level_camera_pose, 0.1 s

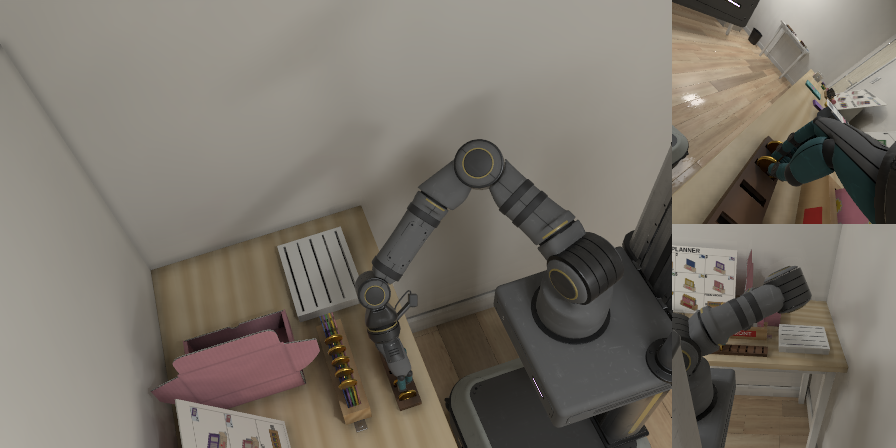R -22 1352 545, 2 100 -7, 28 -7 -96, 3, tips 13 30 105, 18 45 106, 3 45 105. Base. Camera 2195, -10 82 57, 99 12 0
R495838386502600493528493404003t500500500i500500500m500500500 B500500500

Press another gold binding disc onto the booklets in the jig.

R493830387502600493528493404000t504534481i498481488m501487493
